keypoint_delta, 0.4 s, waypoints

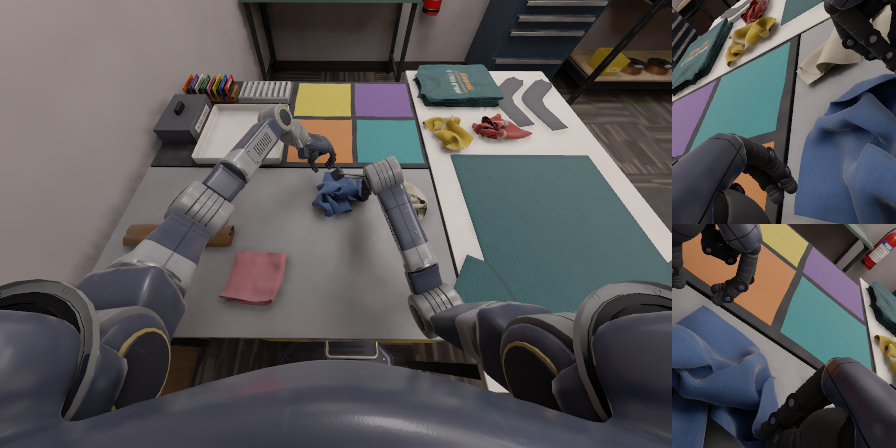R 97 581 446, 0 100 0, 11 0 99, 0, tips 15 41 126, 26 47 125, 6 52 127, -10 43 56, -22 42 51. L -47 588 561, 0 100 0, -88 0 -47, 28, tips 15 -25 124, 24 -69 125, 6 -68 125, -10 -40 66, -22 -40 59. Base. Head 0 60. Camera 1400, 0 87 50, 100 0 0

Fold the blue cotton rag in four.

R511495504504501500496501500t503529488i494489495m499485492r500500500l501499500 L519514499494499497502500501t500500500i500500500m500500500r500500500l501500499 E501500
